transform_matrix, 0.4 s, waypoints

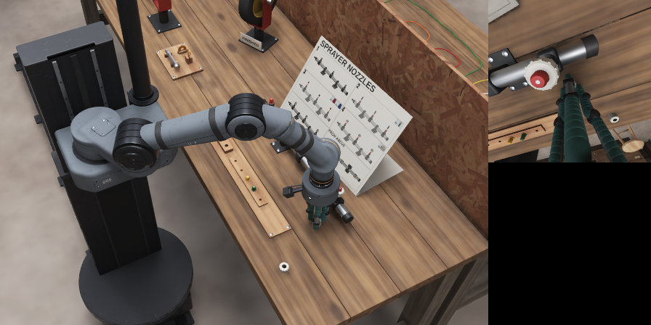R 425 485 22, 0 5 -100, 92 40 2, 25. Base. Camera 1163 -137 1426, -56 29 -77, 46 89 0
matrix: -0.397 0.918 0.001 0.425 0.917 0.396 0.046 0.485 0.041 0.019 -0.999 0.022; gripper: 0.025
base: 0.000 0.000 0.000

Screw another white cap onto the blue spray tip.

matrix: -0.397 0.918 0.002 0.420 0.917 0.397 0.046 0.487 0.042 0.020 -0.999 0.076; gripper: 0.020
